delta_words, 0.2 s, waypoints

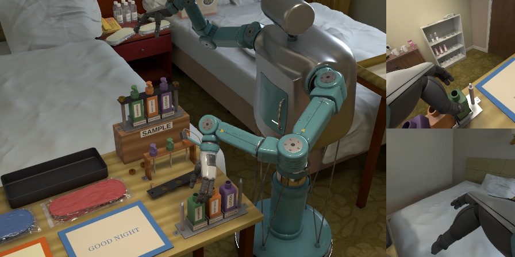R -206 824 1929, -39 76 -51, -79 0 61, 96, tips 15 -12 123, 21 106 124, 4 106 125. L -2 1067 1194, -38 91 -14, -35 0 94, 61, tips 15 -9 124, 24 -85 126, 7 -84 125. Base. Camera 1220, -1 56 83, 100 1 0

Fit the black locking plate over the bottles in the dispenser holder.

R down 1 tipaway 0t500500500 L left 1 up 16 away 4 cw 10 tipright 2 open 1t500501500i500500500m500500500 B500500500
